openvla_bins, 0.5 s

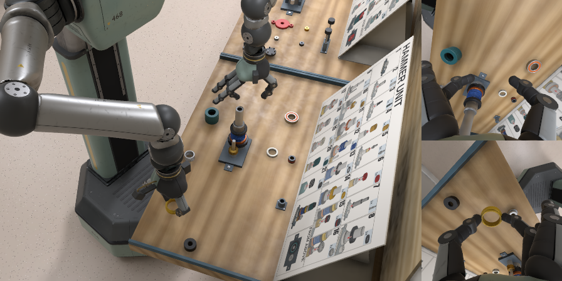R -96 160 1257, 0 62 78, -62 -62 49, 35, tips 0 -28 145, 23 90 139, 0 25 146, -23 89 139. L 115 -128 1436, 0 64 77, 100 -6 5, 60, tips 0 40 139, 23 -101 131, 0 -38 138, -23 -102 130. Camera 1945, 0 -62 -78

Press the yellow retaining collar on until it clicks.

173 53 126 128 128 128 40 128 128 128 128 122 131 128 128 128 128 125 130 206 148 165 129 158 163 120 128 128 127 128 128 128 128 128 128 128 127 127
